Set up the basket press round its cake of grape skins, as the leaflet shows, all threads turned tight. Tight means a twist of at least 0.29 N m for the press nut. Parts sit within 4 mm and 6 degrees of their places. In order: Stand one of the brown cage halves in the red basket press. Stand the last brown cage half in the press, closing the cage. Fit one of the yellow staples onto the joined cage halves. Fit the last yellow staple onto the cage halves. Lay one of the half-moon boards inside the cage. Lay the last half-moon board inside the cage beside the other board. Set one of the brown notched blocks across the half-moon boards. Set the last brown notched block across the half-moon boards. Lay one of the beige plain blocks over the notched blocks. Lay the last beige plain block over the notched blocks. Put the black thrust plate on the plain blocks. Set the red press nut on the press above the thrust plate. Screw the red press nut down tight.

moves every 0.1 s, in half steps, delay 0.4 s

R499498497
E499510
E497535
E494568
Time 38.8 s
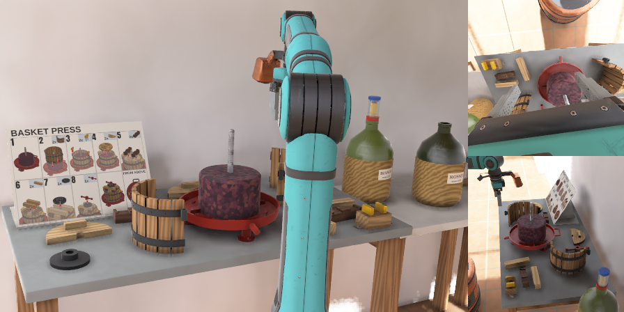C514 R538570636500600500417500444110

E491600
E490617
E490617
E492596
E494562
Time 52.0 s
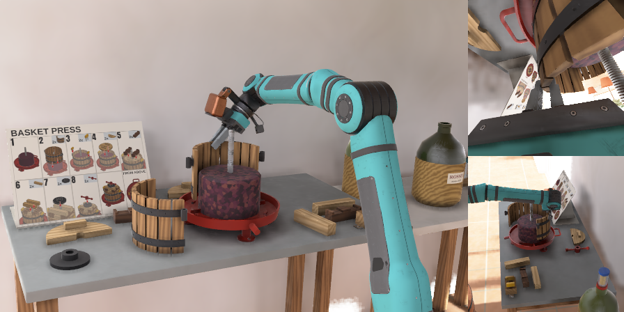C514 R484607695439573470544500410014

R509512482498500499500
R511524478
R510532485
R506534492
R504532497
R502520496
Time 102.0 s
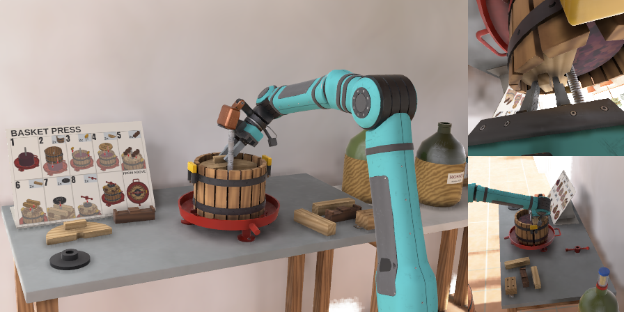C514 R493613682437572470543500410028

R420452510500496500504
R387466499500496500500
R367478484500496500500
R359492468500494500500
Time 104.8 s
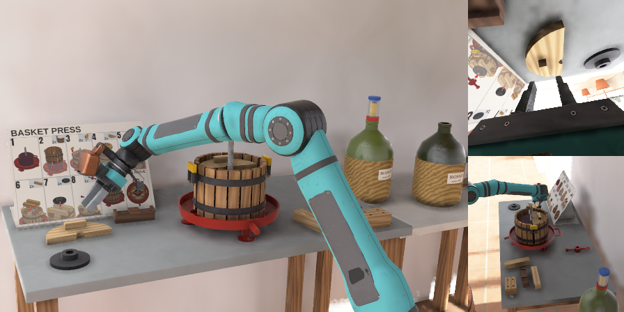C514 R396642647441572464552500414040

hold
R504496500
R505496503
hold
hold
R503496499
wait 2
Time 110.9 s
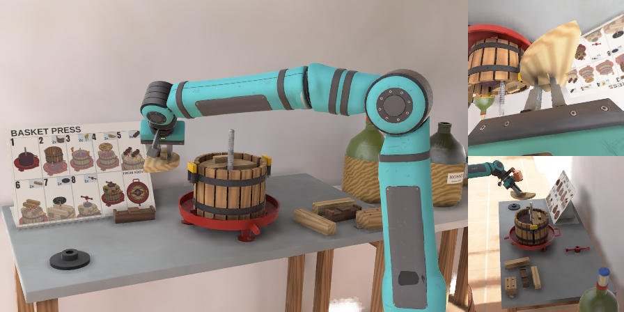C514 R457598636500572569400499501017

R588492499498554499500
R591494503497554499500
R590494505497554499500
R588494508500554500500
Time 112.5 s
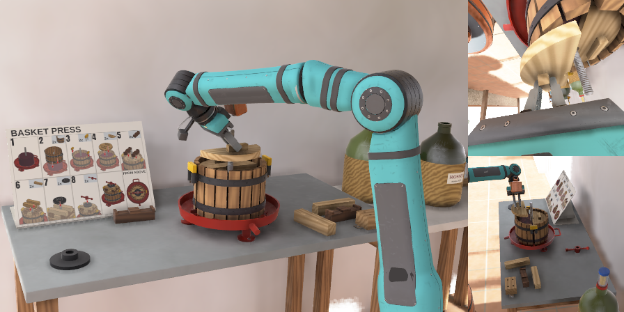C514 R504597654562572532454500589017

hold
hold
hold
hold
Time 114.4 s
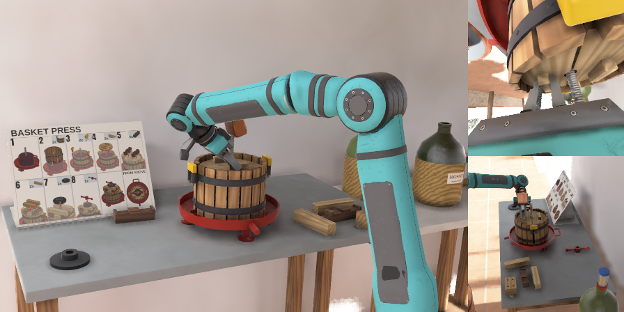C514 R504613659563572530457500590017

hold
hold
hold
R498486499
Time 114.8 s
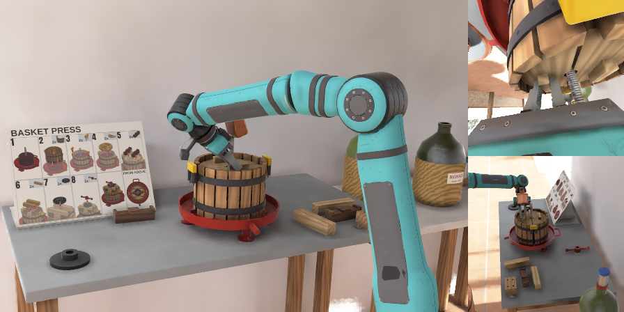C514 R504613659562572530457500590028

R493468497
R497450492
R510444489
R538450490500498500508
R576462490
R609476490499498502514
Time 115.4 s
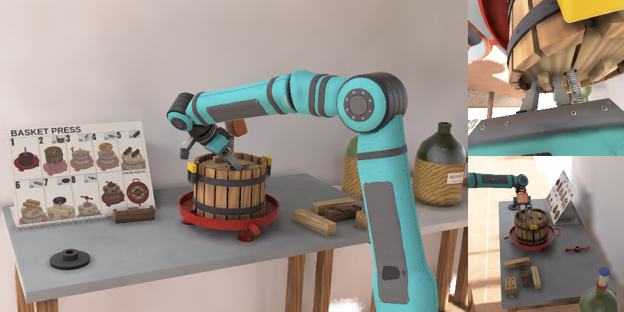C514 R504612659562572530457500590027

R634486490499498502500
R647494496499496502509
R650498503
R651502515499496502500
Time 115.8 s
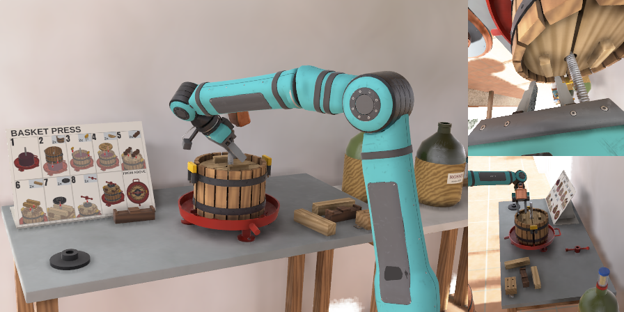C514 R510604658562572530456500590044

R649506524
R645514536499496502500
R641524546
R630540557499496502500
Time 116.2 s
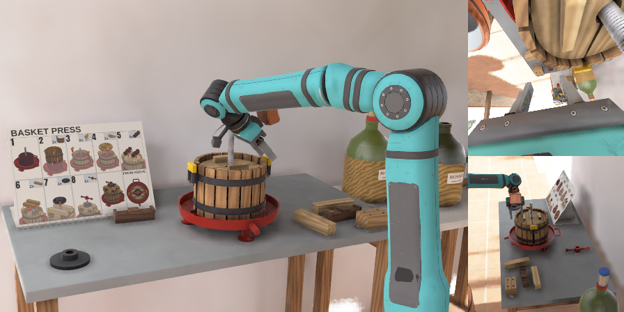C514 R532603658561573531455501589054

R618558563
R606576568501496503500
R595590572
R584600571502496501500
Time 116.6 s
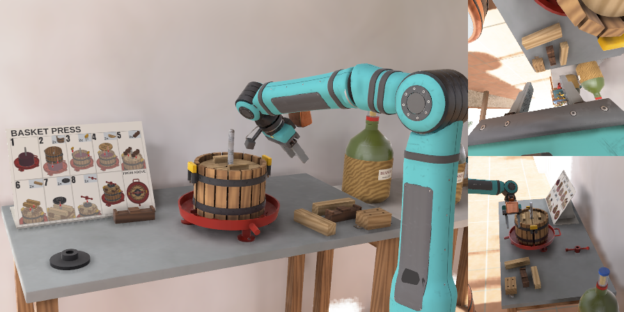C514 R551605662559574531453501588054

R576608569
R569610566500496500500
R561606559
R550594549
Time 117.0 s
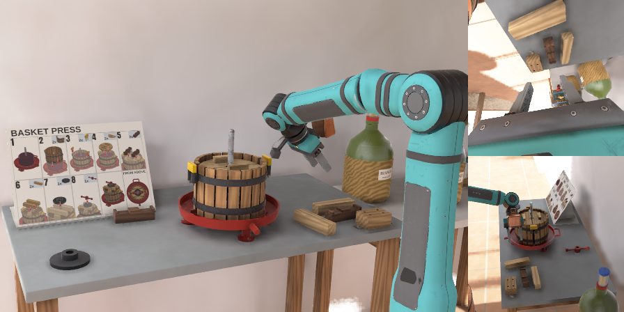C514 R571618674558575532452500587054

R538578538
R527554525
R515532513
hold
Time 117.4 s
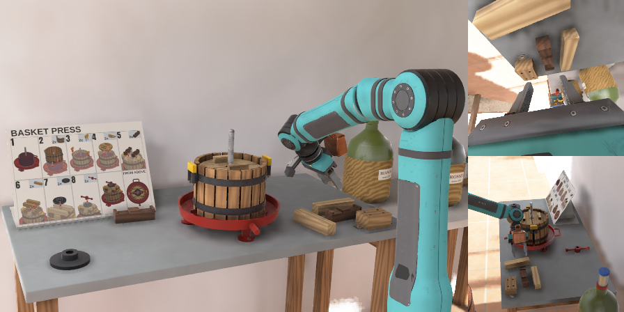C514 R581634684557575533450500587054

R503502499
hold
hold
hold
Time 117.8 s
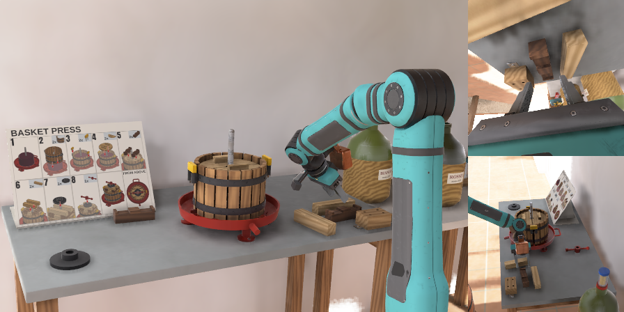C514 R585643688557575533450500587054

hold
R498498496
hold
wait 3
R508512502499500502500
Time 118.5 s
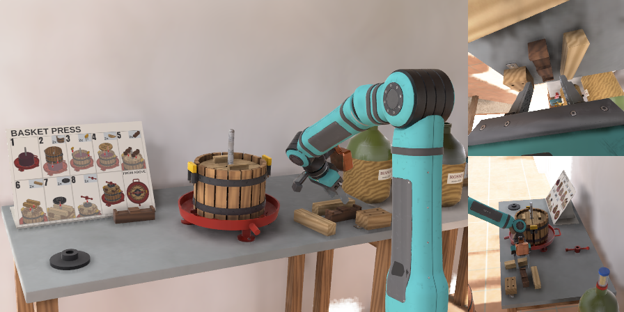C514 R586644688557575533450500587054

R515528506
R524546511
R529556514
R529554514
R526546511
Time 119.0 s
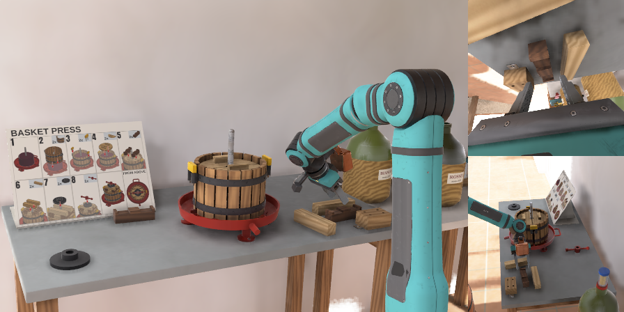C514 R586645688557575533450500587054

R517530507
hold
hold
R501498498502500501460
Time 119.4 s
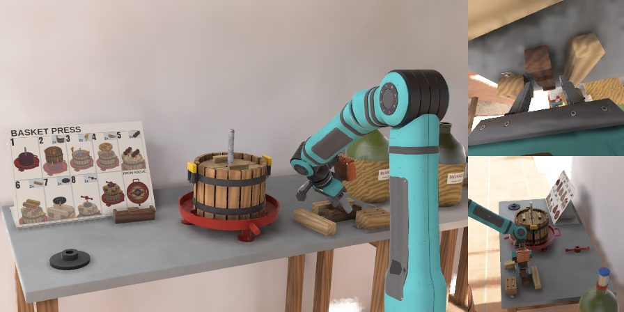C514 R591654691557576532450500587054

R499496497500500500460
R499496497500500500460
hold
hold
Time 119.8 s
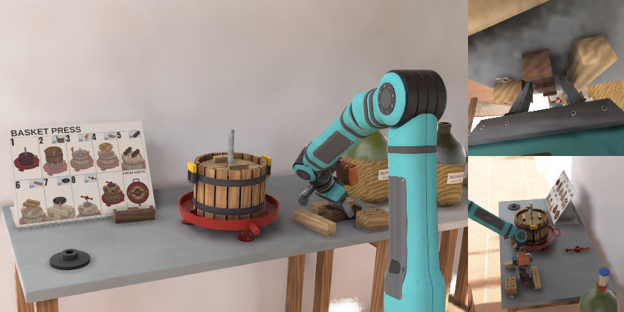C514 R592656692557576533450500587054

R501498498500500500466
hold
hold
hold
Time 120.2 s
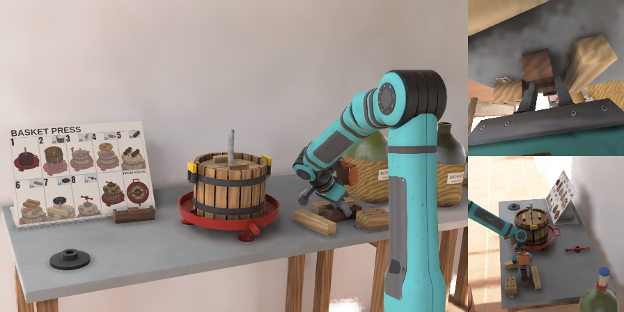C514 R592656692557576532450500587033

hold
R499476497
R495454497500496500500
R480426495502486501500
R462410494502472501500
R447404491503462499500
R434406490501454498500
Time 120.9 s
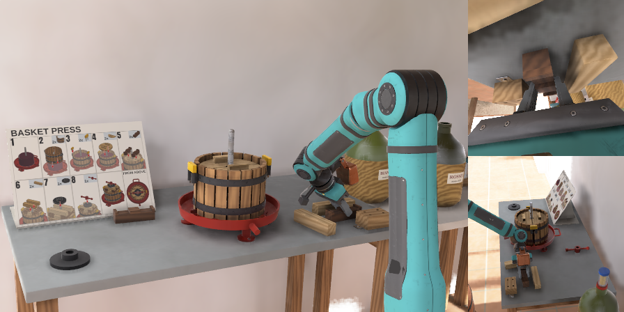C514 R592654692556576532450500586033

R430410491500452500500
R428414489500450500500
R428416489500450500500
R426416487501450501500
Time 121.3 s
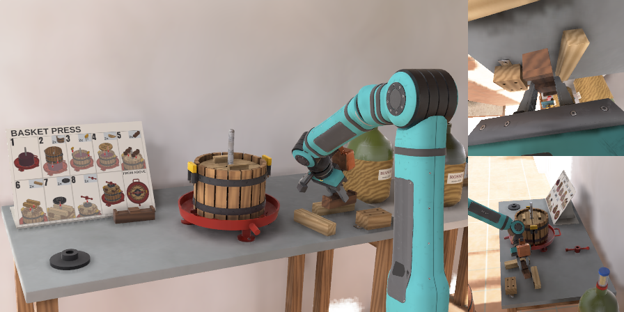C514 R585641691550576542436500577033

R423414487501448502500
R420412487501448502500
R416408485500448500500
R411406484500450500500
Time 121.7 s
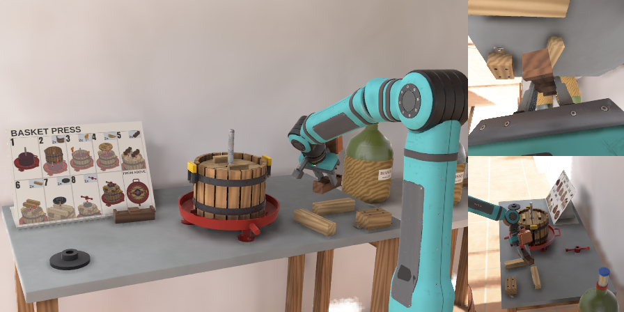C514 R574628690538576554418501557033

R402408483500450500500
R394412481501450502500
R388424478501450502500
R384436478500448502500
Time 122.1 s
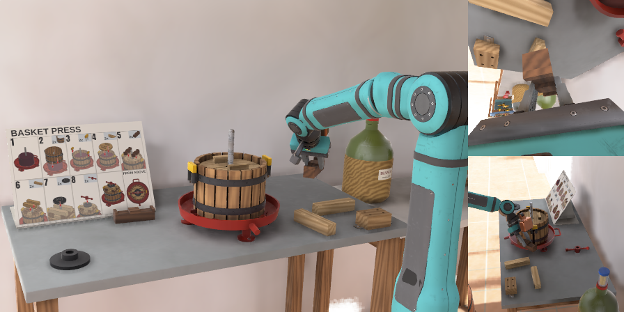C514 R561614688522576562405501532033

R380452475500448502500
R378464475500448502500
R378476473500450502500
R382486475500450502500
